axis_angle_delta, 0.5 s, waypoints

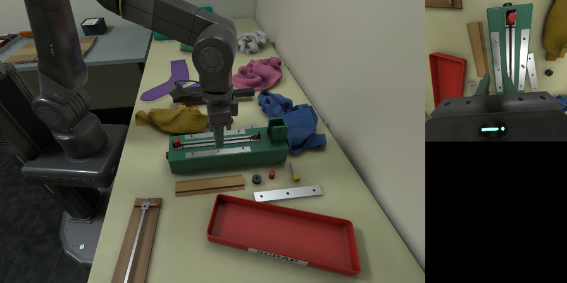R 555 -115 126, 0 0 -100, -20 98 0, 28. Base. Camera 597 -527 529, -10 70 -71, 99 10 -4

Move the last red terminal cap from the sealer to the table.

position: -11.2 1.8 -0.7; rotation: 0.04 1.00 -0.02 0.3
base: 0.0 0.0 0.0
